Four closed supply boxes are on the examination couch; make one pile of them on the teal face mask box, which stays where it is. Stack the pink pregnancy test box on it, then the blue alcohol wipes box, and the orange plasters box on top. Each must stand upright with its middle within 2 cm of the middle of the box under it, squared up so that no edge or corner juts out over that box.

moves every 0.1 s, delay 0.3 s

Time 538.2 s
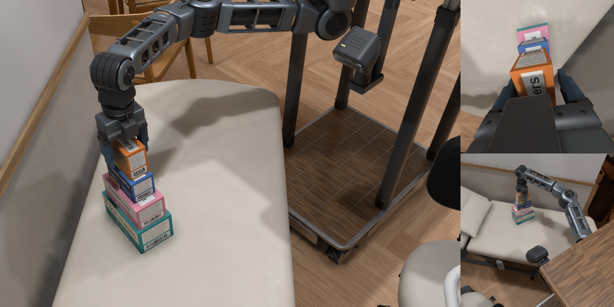C543 R441688458499600500423500437078e482638537

R501452500
R501453500e515476484
R501463500
R501474500
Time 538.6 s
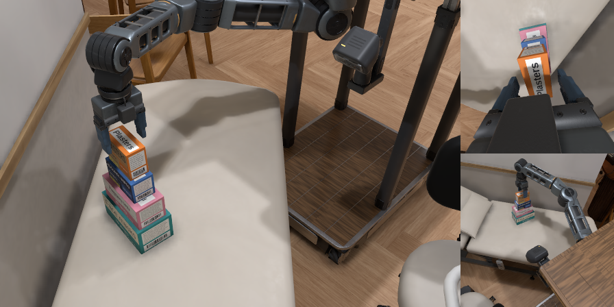C543 R441675458499600500423500437078e485632535

R501487501
hold
hold
hold
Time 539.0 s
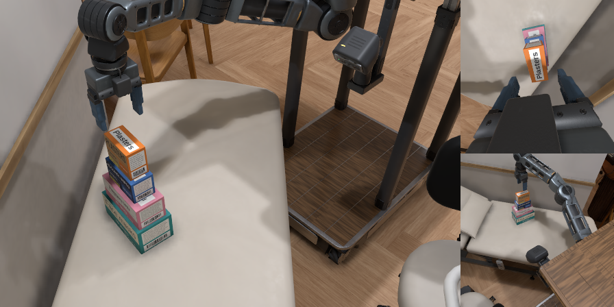C543 R442659458500600500423500436078e490624529

hold
hold
hold
hold
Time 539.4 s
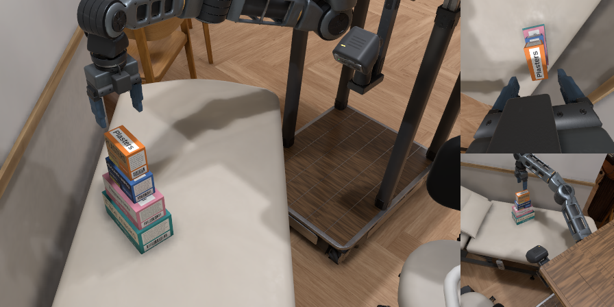C543 R442658458499600500423500436078e490624529

hold
hold
hold
hold
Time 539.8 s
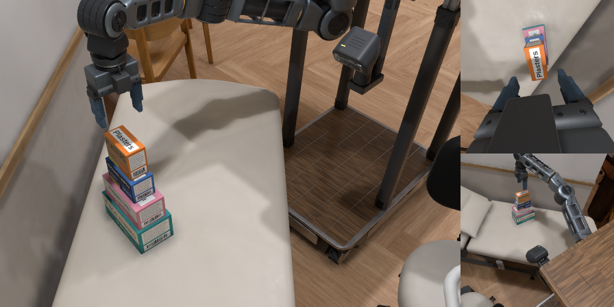C543 R442658458499600500423500436078e490624529

done
